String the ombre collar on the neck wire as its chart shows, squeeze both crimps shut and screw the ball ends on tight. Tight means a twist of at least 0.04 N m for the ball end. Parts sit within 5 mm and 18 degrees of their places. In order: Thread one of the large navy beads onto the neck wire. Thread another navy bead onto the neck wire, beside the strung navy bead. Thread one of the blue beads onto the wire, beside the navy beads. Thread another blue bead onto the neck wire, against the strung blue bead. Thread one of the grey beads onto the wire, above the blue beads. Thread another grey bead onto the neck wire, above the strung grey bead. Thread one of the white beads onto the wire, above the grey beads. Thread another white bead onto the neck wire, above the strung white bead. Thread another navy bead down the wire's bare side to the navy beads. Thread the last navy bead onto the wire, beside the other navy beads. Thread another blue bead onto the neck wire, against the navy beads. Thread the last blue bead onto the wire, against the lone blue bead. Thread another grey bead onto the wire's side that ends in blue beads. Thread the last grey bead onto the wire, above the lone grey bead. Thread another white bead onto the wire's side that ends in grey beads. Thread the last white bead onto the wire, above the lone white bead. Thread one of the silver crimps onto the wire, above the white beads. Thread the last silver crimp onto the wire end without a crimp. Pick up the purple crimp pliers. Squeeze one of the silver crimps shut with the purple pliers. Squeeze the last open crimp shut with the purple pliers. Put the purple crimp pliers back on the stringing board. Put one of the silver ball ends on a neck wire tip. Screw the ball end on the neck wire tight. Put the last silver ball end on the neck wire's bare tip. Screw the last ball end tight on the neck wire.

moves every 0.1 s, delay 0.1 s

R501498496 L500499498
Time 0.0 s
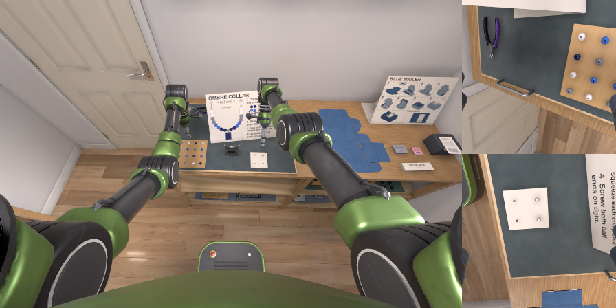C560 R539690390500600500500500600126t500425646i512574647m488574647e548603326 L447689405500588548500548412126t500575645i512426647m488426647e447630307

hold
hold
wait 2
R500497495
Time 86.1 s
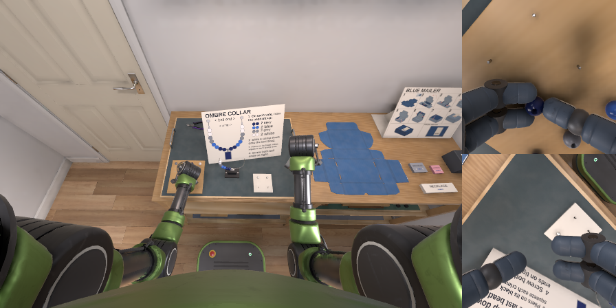C560 R571684344500600499433500426020t500481629i512518631m488518631e558654249 L446737345500600500433500575005t500511628i512490630m488490630e448654250

L500485499
L501477499
L505468499
L511459501
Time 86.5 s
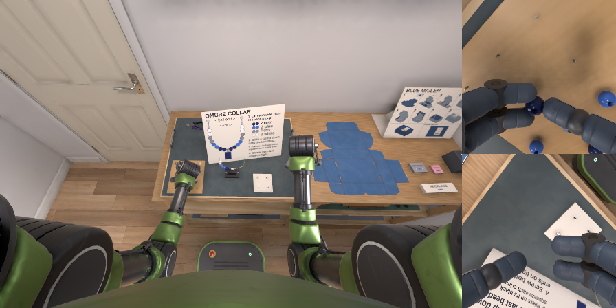C560 R571684344500600499433500426020t500481629i512518631m488518631e558654249 L446731345500600500433500575005t500511628i512489630m488490630e448654249

L521454502
L530452504
L538453505
L542455505
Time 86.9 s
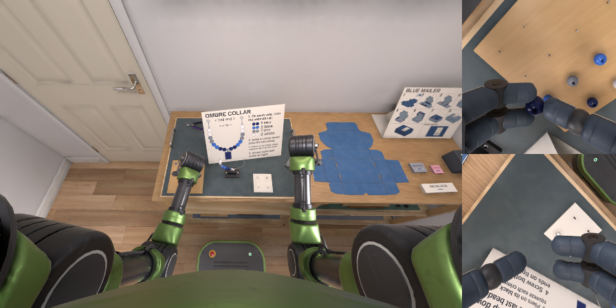C560 R571684344500600499433500426020t500481629i512518631m488518631e558654249 L454714347500600500433500575005t500511628i512489630m488490630e448654248

L546459505
L548462506
L550465506
L552468507
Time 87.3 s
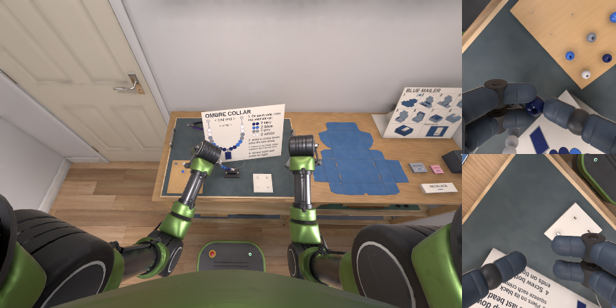C560 R571684344500600499433500426020t500481629i512518631m488518631e558654249 L471700349500600500433500575005t500511628i512489630m488490630e451654254

L554472507
L556476507
L557481507
L558486507500500500500
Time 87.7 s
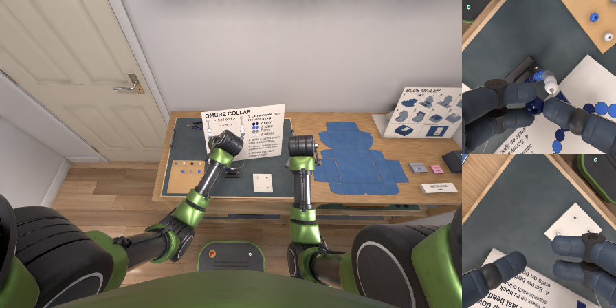C560 R571684344500600499433500426020t500481629i512518631m488518631e558654249 L491690352500600500433500575005t500511628i512489630m488490630e458652264

L557493507
L555500506
L546506505
L535509504
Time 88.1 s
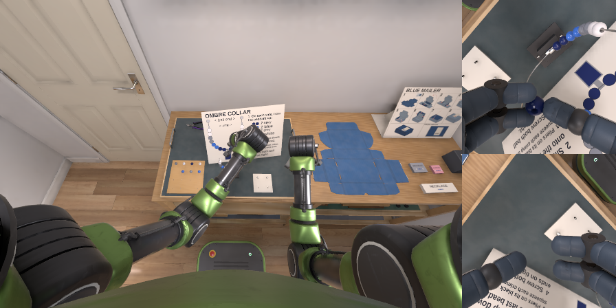C560 R571684344500600499433500426020t500481629i512518631m488518631e557654249 L511688355499600500433499575005t500511628i512489630m488490630e469647274

L519507502
L508503500
hold
hold
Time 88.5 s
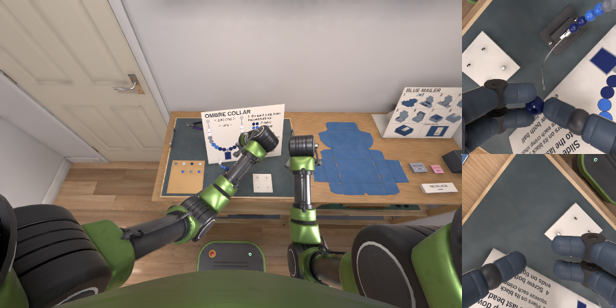C560 R571684344500600499433500426020t500481629i512518631m488518631e557654249 L519690356499600500433500575005t500511628i512489630m488490630e475644277

hold
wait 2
L498500499
hold
hold
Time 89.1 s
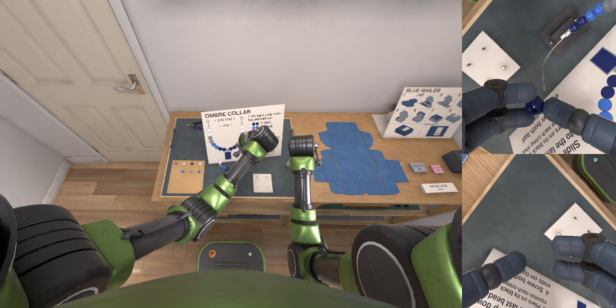C560 R571684344500600499433500426020t500481629i512518631m488518631e557654249 L519690356500600500433500575005t500511628i512489630m488490630e475644277

hold
L495503501
L493507502
L493510502
